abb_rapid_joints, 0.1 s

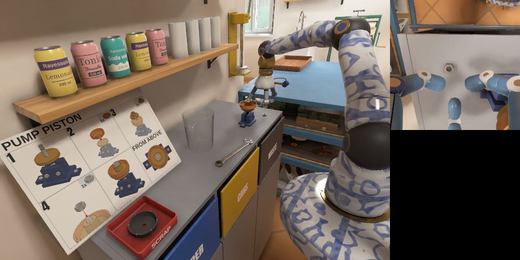R joints 67 47 49 76 -36 71 -81, 490 -341 57, 1 -1 -100, 42 91 0, 29, tips 0 -22 133, 20 12 132, -20 11 132. Torso joints 510. Base. Camera 62 588 485, 61 -64 -48, -75 -66 -8
MoveAbsJ [66.5,47.4,48.9,76.4,-35.9,71.5,-81.3], vmax, fine, tool0;
g_MoveTo 29.3;
Set_thumb [0.0,-22.5,132.6];
Set_index [19.8,11.6,132.2];
Set_middle [-19.7,10.9,132.2];
Set_torso [510.2];
Set_base [0.0,0.0,0.0];

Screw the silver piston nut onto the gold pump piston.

MoveAbsJ [67.2,49.4,48.3,77.1,-37.8,69.0,-81.1], vmax, fine, tool0;
g_MoveTo 30.2;
Set_thumb [0.0,-22.7,132.8];
Set_index [20.4,12.0,132.4];
Set_middle [-20.3,11.0,132.5];
Set_base [0.1,0.1,0.0];
